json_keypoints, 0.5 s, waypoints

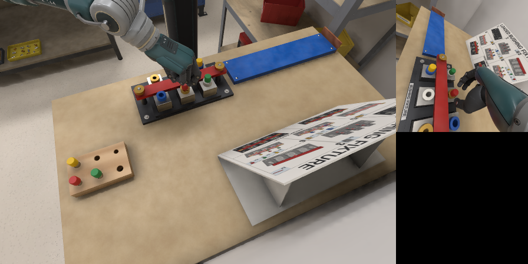R 384 -158 955, 3 3 -100, 50 87 4, 28, tips 15 25 125, 24 68 125, 6 68 126, -10 39 64, -22 39 58. Base. Camera 757 -259 1386, -43 17 -89, 37 93 0
{"arm": {"points": [380.4, -161.7, 1075.4, 371.7, -178.3, 954.5, 395.4, -137.0, 956.5], "thumb": [15.1, 25.5, 124.6], "index": [24.0, 68.1, 125.3], "middle": [6.1, 68.2, 125.5], "ring": [-9.9, 39.2, 63.9], "little": [-21.8, 39.0, 58.2]}, "base": [0.0, 0.0, 0.000]}

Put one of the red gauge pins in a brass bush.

{"arm": {"points": [472.7, -323.2, 1097.7, 463.2, -341.6, 977.1, 486.8, -300.4, 978.3], "thumb": [15.2, 25.5, 124.6], "index": [24.0, 68.7, 125.3], "middle": [6.1, 68.9, 125.5], "ring": [-9.9, 40.2, 65.3], "little": [-20.8, 38.9, 59.7]}, "base": [0.1, 0.1, 0.000]}
